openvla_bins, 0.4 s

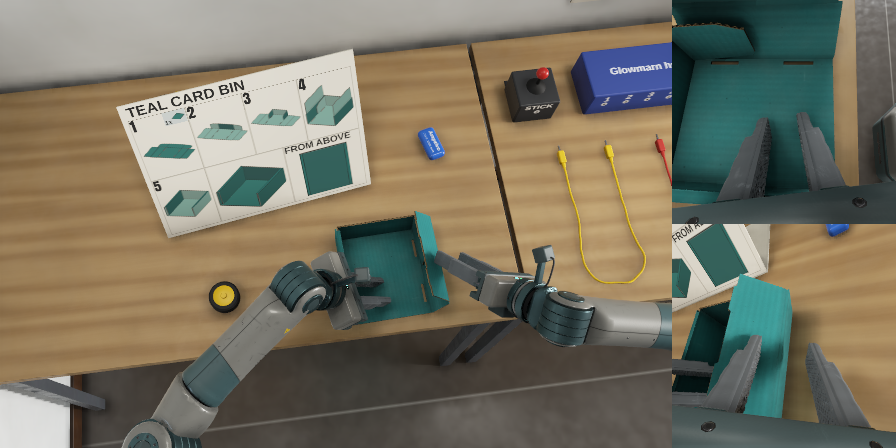R 215 66 1267, -53 -31 79, 81 8 58, 48. L 82 129 1315, 55 10 83, 33 88 -33, 28. Base. Camera 2096, 0 -35 -94

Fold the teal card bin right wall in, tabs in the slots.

101 136 136 131 138 124 95 128 128 128 128 128 128 57 128 128 128
